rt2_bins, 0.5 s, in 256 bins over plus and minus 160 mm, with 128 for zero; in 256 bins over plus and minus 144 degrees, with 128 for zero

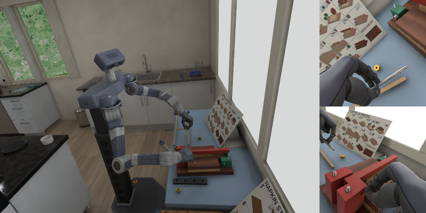R 488 -266 124, -2 50 -87, 85 46 25, 0, tips 15 41 124, 23 50 125, 7 50 125, -10 40 62, -21 40 56. L 507 53 126, -13 -1 -99, -99 -1 13, 3, tips 15 -36 124, 24 -54 125, 7 -53 125, -10 -43 56, -22 -42 51. Base. Camera 529 -1106 887, -16 89 -43, 99 11 -13

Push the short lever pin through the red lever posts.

0 128 127 128 128 128 128 255 128 128 128 128 128 128 128 128 128 128 129 127 128 128 127 108 49 132 127 130 129 255 128 128 128 128 128 128 128 128 128 128 128 128 128 128 128 128 128 128
